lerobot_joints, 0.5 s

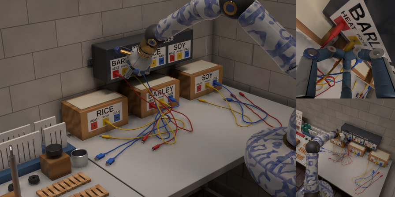R joints -31 41 -19 84 -19 20 106, 735 141 1002, 67 -10 -73, 22 -92 33, 1, tips 0 -10 134, 5 2 131, -7 7 133. Torso joints 533. Base. Camera -499 1107 1548, 70 -60 -38, -65 -76 -1
{"j1.pos": -30.8, "j2.pos": 40.6, "j3.pos": -19.4, "j4.pos": 83.6, "j5.pos": -19.4, "j6.pos": 19.8, "j7.pos": 105.9, "grip.pos": 0, "thumb_x.pos": 0.0, "thumb_y.pos": -9.7, "thumb_z.pos": 133.5, "index_x.pos": 4.8, "index_y.pos": 2.2, "index_z.pos": 130.6, "middle_x.pos": -6.7, "middle_y.pos": 7.1, "middle_z.pos": 132.8, "t1.pos": 533.3, "forward.pos": 0.0, "left.pos": 0.0, "turn_left.pos": 0.0}

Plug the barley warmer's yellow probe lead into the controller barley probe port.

{"j1.pos": -34.6, "j2.pos": 42.6, "j3.pos": -25.1, "j4.pos": 84.7, "j5.pos": -20.9, "j6.pos": 13.8, "j7.pos": 110.4, "grip.pos": 0, "thumb_x.pos": 0.0, "thumb_y.pos": 2.2, "thumb_z.pos": 124.6, "index_x.pos": -6.2, "index_y.pos": -3.8, "index_z.pos": 121.7, "middle_x.pos": 6.1, "middle_y.pos": -3.8, "middle_z.pos": 121.0, "t1.pos": 533.3, "forward.pos": -0.1, "left.pos": 0.0, "turn_left.pos": 0.0}
